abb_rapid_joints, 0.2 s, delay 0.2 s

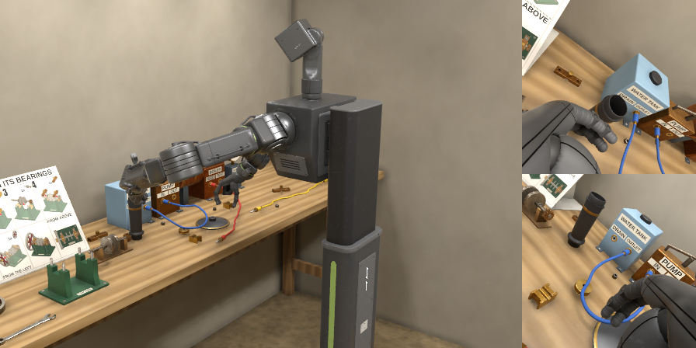R joints 79 18 -113 129 24 -81 112, 360 48 120, 1 14 -99, 97 25 5, 46, tips 13 10 105, 20 68 105, 5 68 105, -8 34 55, -18 33 50. L joints 52 85 -74 105 141 -29 37, 478 292 209, 5 -97 -25, -81 -19 56, 47, tips 13 -10 105, 20 -69 106, 6 -69 105, -8 -34 55, -18 -33 50. Torso joints 756. Base. Camera -978 1661 838, 57 -77 -28, -80 -59 1
T_ROB_R: MoveAbsJ [79.0,18.1,-112.8,128.7,23.7,-81.0,111.9], vmax, fine, tool0;
T_ROB_R: g_MoveTo 45.8;
T_ROB_R: Set_thumb [12.6,9.9,104.5];
T_ROB_R: Set_index [20.0,68.4,105.1];
T_ROB_R: Set_middle [5.1,68.3,105.1];
T_ROB_R: Set_ring [-8.0,33.6,55.0];
T_ROB_R: Set_little [-18.3,32.8,49.9];
T_ROB_L: MoveAbsJ [51.9,85.0,-74.5,104.8,140.6,-29.2,36.6], vmax, fine, tool0;
T_ROB_L: g_MoveTo 46.6;
T_ROB_L: Set_thumb [12.8,-9.8,104.8];
T_ROB_L: Set_index [20.1,-69.0,105.6];
T_ROB_L: Set_middle [5.7,-69.0,105.2];
T_ROB_L: Set_ring [-8.0,-33.9,55.5];
T_ROB_L: Set_little [-18.0,-32.8,49.7];
Set_torso [755.7];
Set_base [0.0,0.0,0.0];

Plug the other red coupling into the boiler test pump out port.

T_ROB_R: MoveAbsJ [74.8,12.0,-119.0,121.1,17.3,-78.5,116.5], vmax, fine, tool0;
T_ROB_R: g_MoveTo 46.3;
T_ROB_R: Set_thumb [12.3,9.8,104.0];
T_ROB_R: Set_index [19.8,69.2,104.7];
T_ROB_R: Set_little [-18.2,32.8,50.0];
T_ROB_L: MoveAbsJ [52.0,85.0,-74.5,104.9,140.6,-29.2,36.7], vmax, fine, tool0;
T_ROB_L: g_MoveTo 46.8;
T_ROB_L: Set_thumb [12.9,-9.9,104.8];
T_ROB_L: Set_index [19.9,-69.5,105.2];
T_ROB_L: Set_middle [5.0,-69.5,104.6];
T_ROB_L: Set_ring [-8.0,-34.0,55.0];
T_ROB_L: Set_little [-17.9,-32.8,49.7];
